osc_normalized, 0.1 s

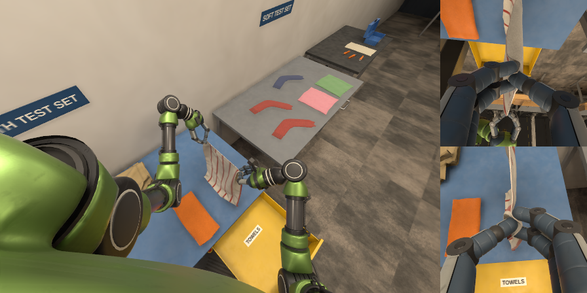R 427 48 1171, 33 61 -73, 89 -45 2, 0, tips 0 -4 141, 12 8 145, -12 4 144. L 535 266 1172, -23 -47 -85, 90 -43 0, 0, tips 0 3 142, 12 -5 144, -12 -3 144. Base. Head 20 55. Camera 102 26 1823, 54 20 -82, 34 -94 0

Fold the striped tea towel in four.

[-0.001, 0.004, 0.025, 0.015, -0.013, 0.013, 1.00, 0.000, 0.000, 0.000, 0.000, 0.000, 0.000, 0.000, 0.000, 0.000, -0.004, 0.001, 0.019, -0.017, 0.007, 0.000, 1.00, 0.000, 0.000, 0.000, 0.000, 0.000, 0.000, 0.000, 0.000, 0.000, 0.000, 0.000, 0.000, 0.000, 0.000]
